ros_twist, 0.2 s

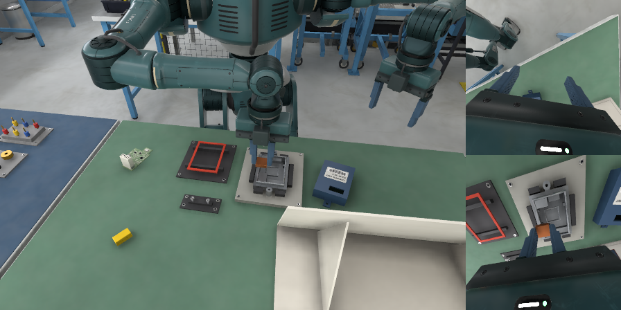R 415 -11 918, 1 0 -100, 28 96 0, 25. L 335 314 968, -1 0 -100, 82 58 0, 91. Base. Camera 910 -93 1400, -73 2 -68, 6 100 -3

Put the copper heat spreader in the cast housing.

right_twist: {linear: {x: -0.025, y: 0.103, z: -0.049}, angular: {x: -0.03, y: 0.01, z: 0.06}}
right_gripper: {position: 0.015}
left_twist: {linear: {x: 0.000, y: 0.000, z: 0.000}, angular: {x: 0.00, y: 0.00, z: 0.00}}
left_gripper: {position: 0.091}
cmd_vel: {linear: {x: 0.000, y: 0.000}, angular: {z: 0.00}}
